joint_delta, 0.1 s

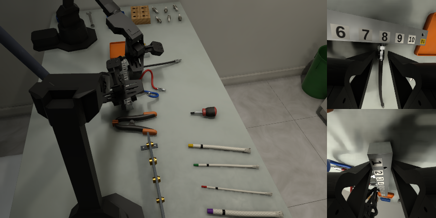R joints 73 16 115 -13 24 -1, 213 -41 21, 22 38 -90, -97 13 -18, 30. L joints 62 30 87 -7 82 61, 272 123 29, -4 34 -94, 6 94 33, 23. Camera 151 -651 672, 20 62 -76, 95 -32 0

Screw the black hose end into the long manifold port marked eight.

R500500500500500499496 L501502497499503501483
